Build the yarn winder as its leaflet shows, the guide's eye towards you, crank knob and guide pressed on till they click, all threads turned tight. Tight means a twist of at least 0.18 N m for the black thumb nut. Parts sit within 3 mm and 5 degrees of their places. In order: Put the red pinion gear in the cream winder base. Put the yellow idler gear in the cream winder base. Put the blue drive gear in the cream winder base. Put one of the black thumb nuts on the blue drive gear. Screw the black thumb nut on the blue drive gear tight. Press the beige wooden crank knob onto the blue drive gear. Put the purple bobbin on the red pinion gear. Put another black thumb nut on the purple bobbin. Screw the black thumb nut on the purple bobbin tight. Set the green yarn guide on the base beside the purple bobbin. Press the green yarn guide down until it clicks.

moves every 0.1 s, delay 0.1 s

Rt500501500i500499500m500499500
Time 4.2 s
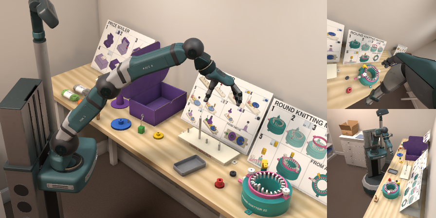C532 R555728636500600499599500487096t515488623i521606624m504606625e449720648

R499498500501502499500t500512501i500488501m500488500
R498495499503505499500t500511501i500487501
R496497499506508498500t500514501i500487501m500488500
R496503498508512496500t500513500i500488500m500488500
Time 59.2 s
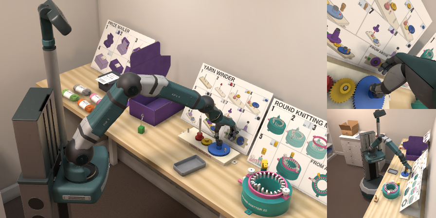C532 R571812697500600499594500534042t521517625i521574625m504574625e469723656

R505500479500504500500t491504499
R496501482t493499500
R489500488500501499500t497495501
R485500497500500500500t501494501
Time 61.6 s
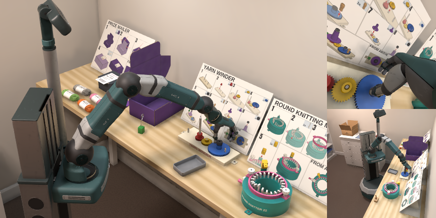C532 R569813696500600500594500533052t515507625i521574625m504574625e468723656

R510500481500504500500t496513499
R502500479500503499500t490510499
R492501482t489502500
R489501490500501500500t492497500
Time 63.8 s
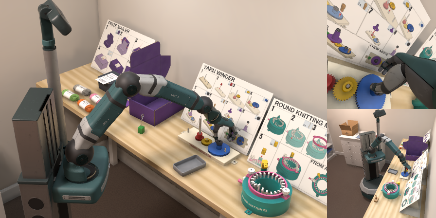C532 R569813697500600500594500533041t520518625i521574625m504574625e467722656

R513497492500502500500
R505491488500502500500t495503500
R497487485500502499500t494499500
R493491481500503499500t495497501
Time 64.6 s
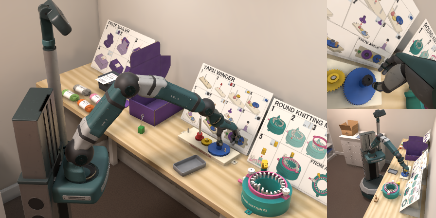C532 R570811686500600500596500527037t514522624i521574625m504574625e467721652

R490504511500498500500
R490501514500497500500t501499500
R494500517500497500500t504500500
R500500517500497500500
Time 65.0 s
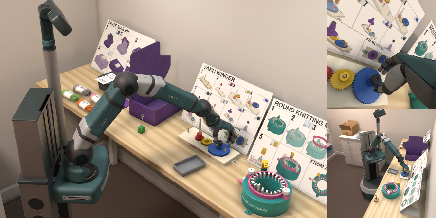C532 R567813691500600500595500531042t510517624i521574625m504574625e466720654

R505500516500498500500t507506500
R511500512t506509500
R515499507t503511500
R516499499500501500500t500511499
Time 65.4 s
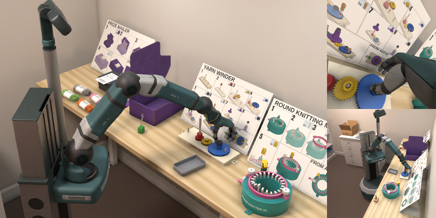C532 R569813696500600500594500533043t519516625i521574625m504574625e467722656

R514497491500502500500
R506491487500502500500t495504499
R498487485500502500500t494500500
R493491482500503499500t495497501
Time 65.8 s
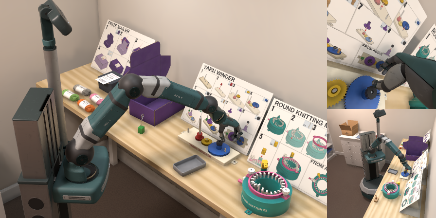C532 R573810693499600500595500531031t518527623i521574625m504574625e470724655

R493499479500503500500t496495501
R495507485500502500500t499495501
R495513496t500496500
R492510506500499500500
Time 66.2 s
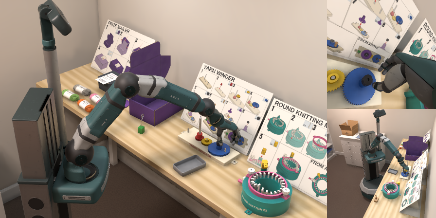C532 R570811686500600500596500527036t514522625i521574625m504574625e467721652

R490504511500497500500
R491500514500497500500
R495500517500497500500t504500500
R500500517500497500500
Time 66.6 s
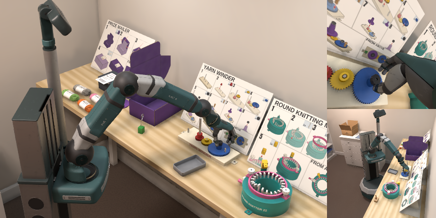C532 R567813691500600500595500531042t510517624i521574625m504574625e466720653

R505500516500498500500t508506500
R511499512t507509500
R515499507t504511499
R516499499500501500500t500511499
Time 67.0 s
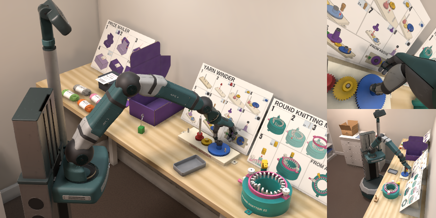C532 R569813696500600500594500533042t519516625i521574625m504574625e467722656

R514497492500502500500t498506499
R506492488500502500500t496503500
R497487487t495499500
R492490492497495497500t496497501
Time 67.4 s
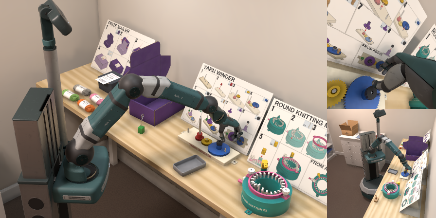C532 R573810693500600500595500531032t518527624i521574625m504574625e470724656

R491496497493489495500t497496501
R491499500491486495500t499496500
R491500501491486494500t500497500
R491500501491486494500
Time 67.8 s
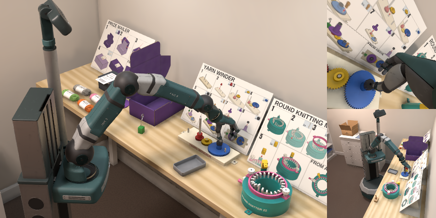C532 R570809691506599492590498543036t515523624i521574625m504574625e466720654

R490501501491486494500
R490501501491486494500
R491502501491487494500
R491504500491487494500
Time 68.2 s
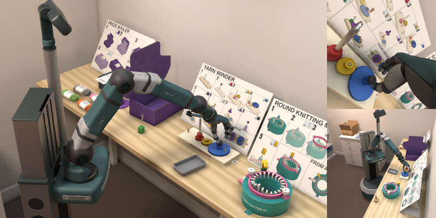C532 R566809691520596480577497564038t515521624i521574625m504574625e462718654

R491506500491488495500
R493509500493491496500
R496510500496494497500
R498507500
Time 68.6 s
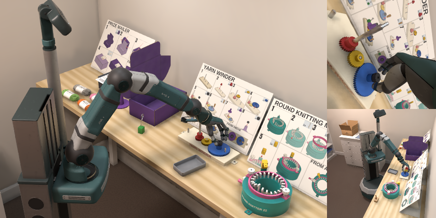C532 R563812691531591473566500575038t515521624i521574625m504574625e460717654

hold
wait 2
Rt500505500i500495500m501495500
hold
Ri500495500m500495500
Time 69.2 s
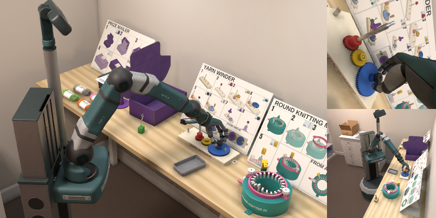C532 R563813691532591473565500576037t515521624i521573625m504573625e460717654

Rt500504500i500494500m500495500
Rt500504500i500495500m500495500
Ri500494500m500495500
Rt500499500i500499500m500495500
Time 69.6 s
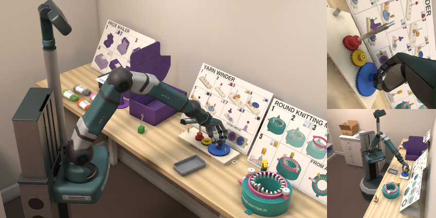C532 R563813691532591473565500576025t515526624i521566626m504566625e460717654

Rm500495500
Rt500505499i500495499m500499500
Rt501516496i499489497m500497498
Rt502521494i499486495m500496497
Rm500495497
R500500500501502501500i500486496m500494498
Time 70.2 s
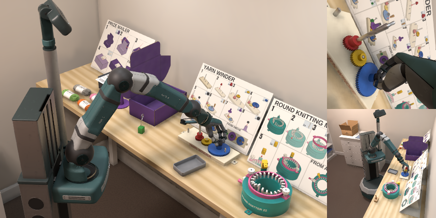C532 R563813691532591473565500576020t515528624i521564625m504563625e460717654

R501499500504506504500
R502499499506510507500
R502499499508512508500
R502499498508513507500t503521494
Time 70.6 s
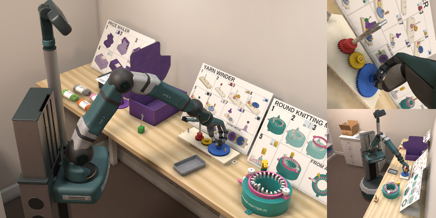C532 R563813691522595476572500569020t514528624i522563626m504562625e461717654

R502499498509514507500t504524492i498485494m501494497
R502499498509514507500t505526491i498483494m501493497
R502499498509514506500t505527491
R502499497509515505500t506527491
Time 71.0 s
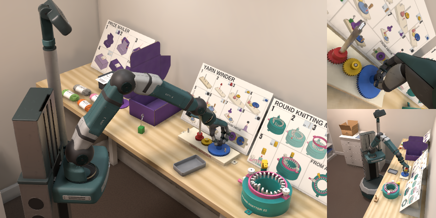C532 R563813691508599486585500552020t513528624i522563625m504562624e463718654

R501499497510515504500
R501499498510515504500
R501499498510515504500
R501499497510515503500
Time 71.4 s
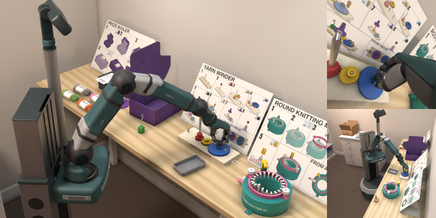C532 R563813691501600498594500534019t513528624i522563626m504562624e463719653

R500499497510514502500
R500499497510514502500t508527490i498483493
R500499497511515501500
R500499497511515500500
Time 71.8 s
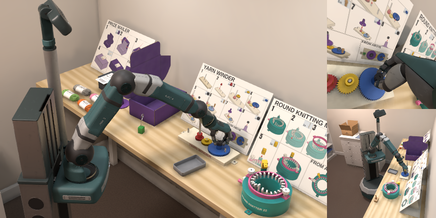C532 R563813690498599515599500510019t511529624i521563626m504563624e463718653

R499499497511514500500
R499499498512514500500t511526490
R499499498512514499500
R499500498510512499500
